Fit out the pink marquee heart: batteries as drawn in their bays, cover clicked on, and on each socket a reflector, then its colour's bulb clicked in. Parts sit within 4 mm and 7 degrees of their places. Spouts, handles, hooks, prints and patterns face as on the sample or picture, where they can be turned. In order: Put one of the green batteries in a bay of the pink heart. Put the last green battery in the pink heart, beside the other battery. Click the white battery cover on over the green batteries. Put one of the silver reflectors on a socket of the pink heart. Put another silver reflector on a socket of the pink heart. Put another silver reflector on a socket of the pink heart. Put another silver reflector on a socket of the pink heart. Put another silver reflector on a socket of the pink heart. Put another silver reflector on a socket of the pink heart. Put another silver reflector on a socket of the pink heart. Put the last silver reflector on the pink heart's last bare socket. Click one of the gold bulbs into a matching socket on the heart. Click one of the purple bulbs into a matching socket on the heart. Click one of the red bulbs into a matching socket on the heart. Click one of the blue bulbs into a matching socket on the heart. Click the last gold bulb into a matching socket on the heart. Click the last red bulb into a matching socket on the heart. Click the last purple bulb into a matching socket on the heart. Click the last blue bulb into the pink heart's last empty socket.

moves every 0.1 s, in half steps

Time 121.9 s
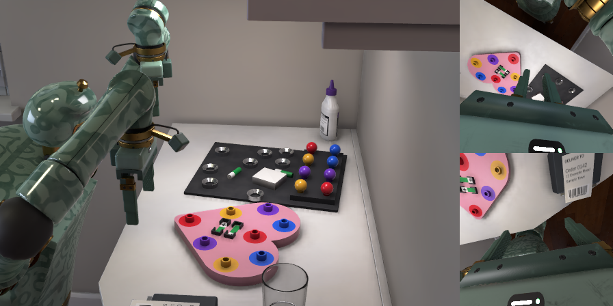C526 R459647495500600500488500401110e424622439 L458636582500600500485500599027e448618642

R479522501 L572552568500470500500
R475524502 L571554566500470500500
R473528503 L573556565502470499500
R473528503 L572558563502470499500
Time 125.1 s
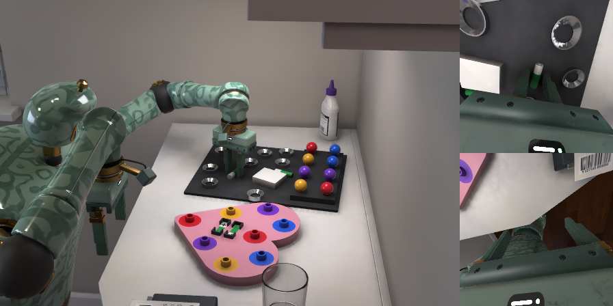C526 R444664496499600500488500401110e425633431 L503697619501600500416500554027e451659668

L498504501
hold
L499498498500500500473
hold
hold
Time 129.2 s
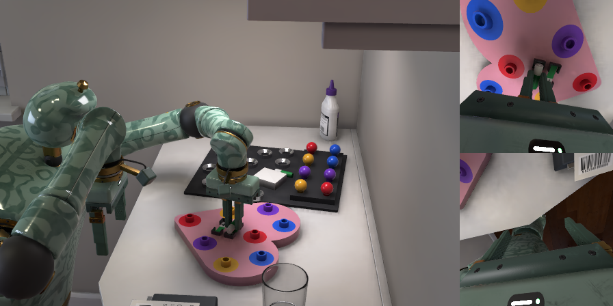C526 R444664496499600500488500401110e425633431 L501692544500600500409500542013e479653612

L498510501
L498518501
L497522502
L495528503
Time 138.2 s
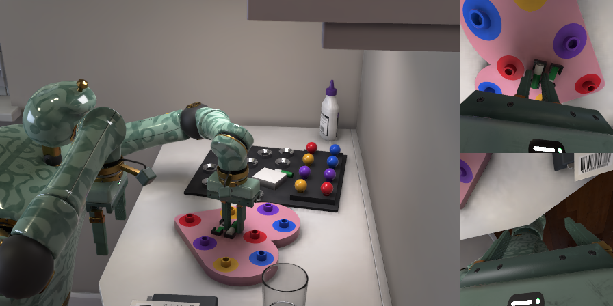C526 R444664496499600500488500401110e425633431 L501694545501600499409501542021e479654613

L498492501
L498480501
L500466504
L504456514501498502500
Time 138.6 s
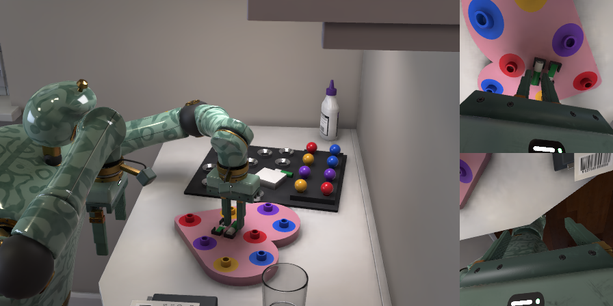C526 R444664496499600500488500401110e425633431 L501690545501600500409501542021e479652613

L513458535500486500500e493480519
L522470552500472500500
L528484565500464500500
L530492569500462500500
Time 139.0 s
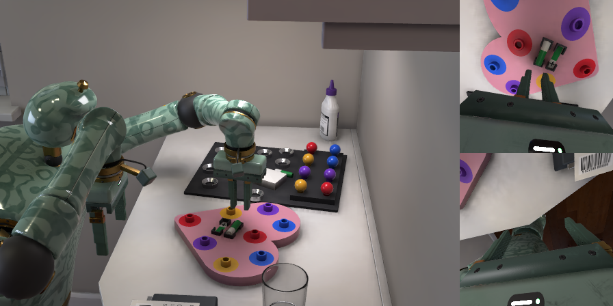C526 R444664496499600500488500401110e425633431 L506684555500600500404500527021e477648619

L529496567500462500500
L531498566500464500506
L531498566502464499500
L530500569502464499500
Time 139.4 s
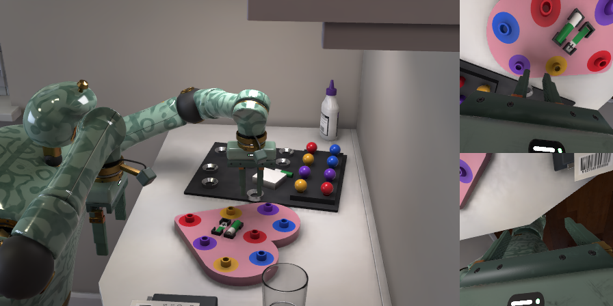C526 R444664496499600500488500401110e425633431 L513683569500600500400500500027e475649628

L530500569499464498500
L529498567499462498500
L529498567500462500500
L529498567500464500500e491508527
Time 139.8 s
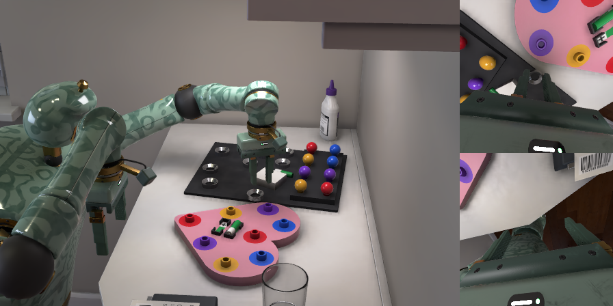C526 R444664496499600500488500401110e425633431 L520683583500600500404500473027e473649635

L529500567500464500500e494510523
L529500567502464499500
L529498567502464499500
L531498566500464500500
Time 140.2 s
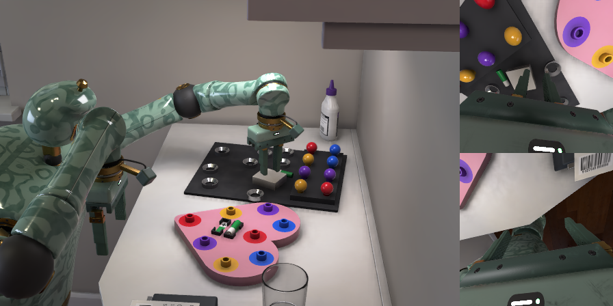C526 R444664496499600500488500401110e425633431 L526683597500600500414500448027e471651640

L532498568500464500500
L530498569502464499500
L529498567501464497500
L528504565501464497500
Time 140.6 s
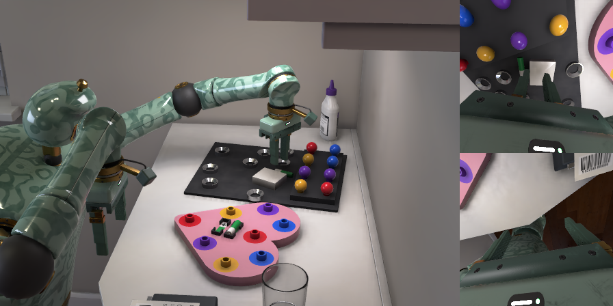C526 R444664496499600500488500401110e425633431 L533683611500600500431500428027e470650642

L523518554500462500500
L517528537500466500500
L509530518502478499500
L502524506
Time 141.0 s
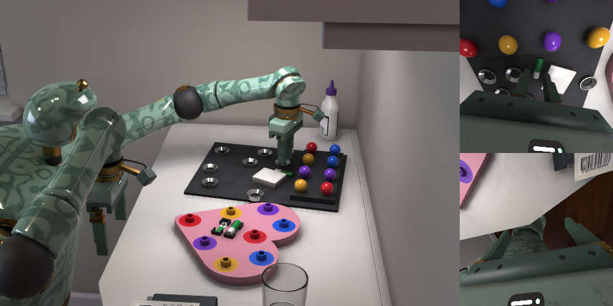C526 R444664496499600500488500401110e425633431 L537689619500600500449500414027e471654643

L498512501
hold
hold
hold
L498506497
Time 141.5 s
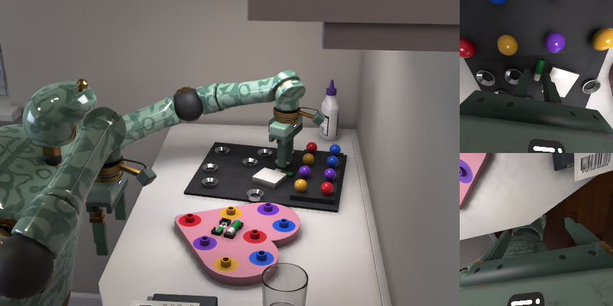C526 R444664496499600500488500401110e425633431 L537690620500600500450500414027e471655643

L500516496
L501524497
L499528498498500501500
L497526499
